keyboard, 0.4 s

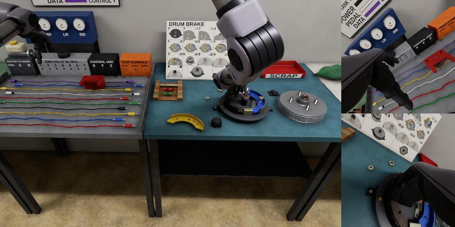R 253 572 817, 0 100 0, 29 0 96, 1, tips 14 34 124, 21 56 125, 5 44 72, -11 40 64, -27 38 57. L -544 414 927, 0 100 0, -1 0 -100, 96, tips 15 12 123, 26 -105 124, 5 -106 125, -16 -106 122, -40 -102 103. Base. Camera 635, -1 63 78, 100 1 0

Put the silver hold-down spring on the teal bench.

R> r3 x1 thumb 0 1 0 middle 0 0 -4 ring 0 0 -4 little 0 0 -3
